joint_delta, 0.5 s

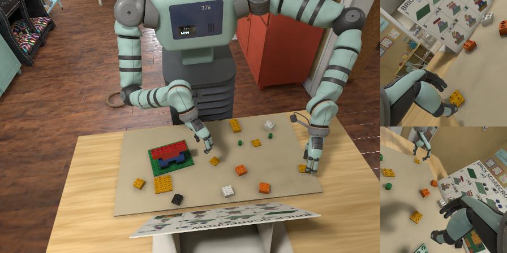R joints 28 14 -33 112 50 -104 50, 436 -32 902, -1 -1 -100, 86 51 -1, 40, tips 11 13 104, 19 66 106, 3 66 106. L joints 64 69 -96 91 49 -25 66, 519 325 829, 0 -1 -100, -97 24 0, 40, tips 13 -13 104, 18 -65 105, 4 -65 105. Torso joints 301. Base. Camera 965 -72 1594, -67 0 -75, 9 99 -8

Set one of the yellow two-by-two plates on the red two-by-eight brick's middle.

R506483425356418712377501t501500501i498500499m500500500 L500500501501499500501501t500500500i500500500m500500500 B500500500
